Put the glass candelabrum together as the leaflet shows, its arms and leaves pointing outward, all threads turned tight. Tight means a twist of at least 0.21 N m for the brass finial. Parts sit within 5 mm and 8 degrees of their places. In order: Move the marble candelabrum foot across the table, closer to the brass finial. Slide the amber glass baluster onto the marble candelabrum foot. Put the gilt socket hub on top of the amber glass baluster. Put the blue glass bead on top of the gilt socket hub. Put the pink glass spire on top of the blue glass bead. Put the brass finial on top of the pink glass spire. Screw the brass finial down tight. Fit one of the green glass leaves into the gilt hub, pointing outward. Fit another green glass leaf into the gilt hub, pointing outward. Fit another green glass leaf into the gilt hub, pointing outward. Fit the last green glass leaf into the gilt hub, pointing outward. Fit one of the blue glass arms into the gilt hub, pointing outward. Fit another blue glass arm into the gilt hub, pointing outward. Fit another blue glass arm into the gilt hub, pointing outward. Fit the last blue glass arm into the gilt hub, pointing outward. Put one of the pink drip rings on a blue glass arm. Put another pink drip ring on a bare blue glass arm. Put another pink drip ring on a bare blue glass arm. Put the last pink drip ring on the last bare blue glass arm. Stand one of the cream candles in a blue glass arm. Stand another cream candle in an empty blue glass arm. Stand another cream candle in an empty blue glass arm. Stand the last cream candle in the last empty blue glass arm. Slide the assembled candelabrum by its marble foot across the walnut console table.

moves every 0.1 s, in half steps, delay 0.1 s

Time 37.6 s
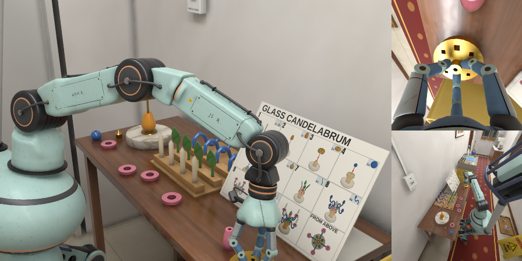C522 R529658448491598482599510507021t500481646i515509646m484509646e466572506

R500500500
hold
hold
R500476500
R498448504500498498500
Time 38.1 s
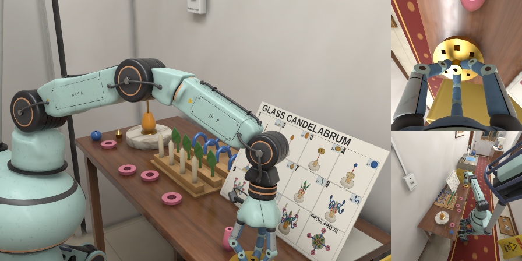C522 R529658448491598482599510507020t500481646i515508646m485509646e466572506

R494428521500496498500t500509496i490494494m510492494
R487416537500494500500
R483412552500490502500t500510495i489493493m512492493
R479412560500490502500t500512495i488492493m514491492
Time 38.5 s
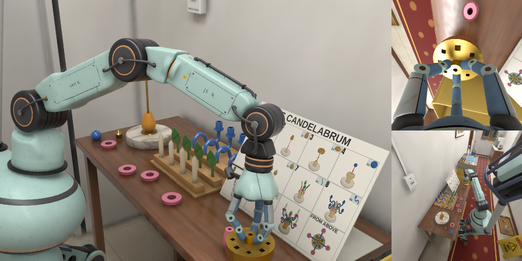C522 R527639455493598482599509512020t500481646i514509645m484509646e461556513

R480414562502490500500i487491493m515491492
R480412562502488500500
R479414560502488502500
R480414562502490502500
